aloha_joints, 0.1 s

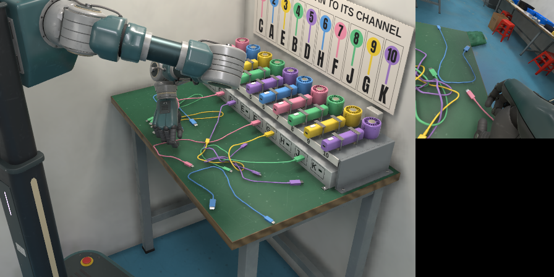R joints 68 50 -108 120 -104 100 50, 301 -230 47, 15 -16 -98, -86 -51 -5, 11, tips 18 28 106, 17 66 108, 7 43 74, -10 40 66, -22 39 60. Torso joints 757. Base. Camera -606 -1108 892, 64 54 -55, 64 -76 0
[1.191, 0.880, -1.880, 2.094, -1.811, 1.753, 0.864, 0.12, 0.018, 0.028, 0.106, 0.017, 0.066, 0.108, 0.007, 0.043, 0.074, -0.010, 0.040, 0.066, -0.022, 0.039, 0.060, 0.757, 0.000, 0.000, 0.000]

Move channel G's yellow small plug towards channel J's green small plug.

[1.234, 0.866, -1.948, 2.127, -1.949, 1.790, 0.664, 0.11, 0.018, 0.028, 0.106, 0.017, 0.066, 0.108, 0.007, 0.043, 0.074, -0.010, 0.040, 0.067, -0.021, 0.040, 0.059, 0.757, 0.000, 0.000, 0.000]
